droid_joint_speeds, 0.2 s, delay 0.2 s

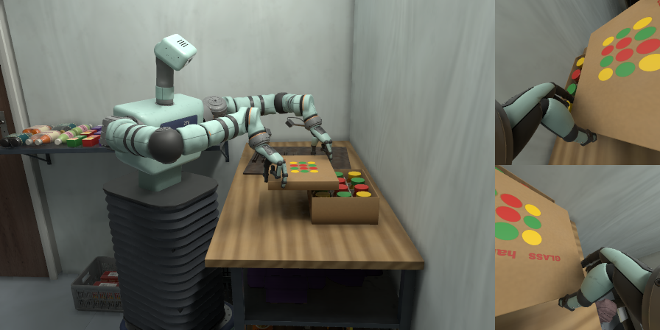R joints 96 40 -69 102 98 -120 133, 541 -41 135, -1 -2 -100, 97 -23 -1, 38, tips 11 5 104, 12 72 105, 5 38 52. L joints 73 74 -52 108 93 -79 63, 562 240 132, -1 -1 -100, -97 23 1, 38, tips 12 -5 104, 12 -73 105, 5 -38 52. Torso joints 211. Base. Camera 1117 -974 546, -56 77 -31, 82 57 -4

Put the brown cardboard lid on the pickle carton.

[0.09, -0.56, 0.08, -1.10, -0.37, 0.35, -0.64, 0.71, 0.000, 0.000, 0.000, 0.000, 0.000, 0.000, 0.000, 0.000, 0.000, 0.09, -0.34, 0.06, -0.98, 0.14, 0.11, -0.84, 0.71, 0.000, 0.000, 0.000, 0.000, 0.000, 0.000, 0.000, 0.000, 0.000, 0.000, 0.000, 0.000, 0.00]
